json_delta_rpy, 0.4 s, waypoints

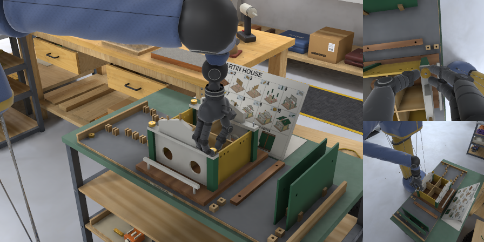R 643 -476 197, -1 0 -100, -100 10 1, 19, tips 0 -19 175, 15 23 177, -15 22 177. Base. Camera -241 -1312 968, 58 65 -49, 73 -68 -3

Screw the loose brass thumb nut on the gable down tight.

{"arm": {"position": {"x": -0.9, "y": 3.3, "z": -0.2}, "rotation": {"roll": -0.2, "pitch": -0.3, "yaw": 44.8}, "thumb": {"thumb_x": 0.0, "thumb_y": 0.0, "thumb_z": -0.1}, "index": {"index_x": 0.0, "index_y": -2.0, "index_z": 0.0}, "middle": {"middle_x": 0.0, "middle_y": 0.4, "middle_z": 0.0}}}
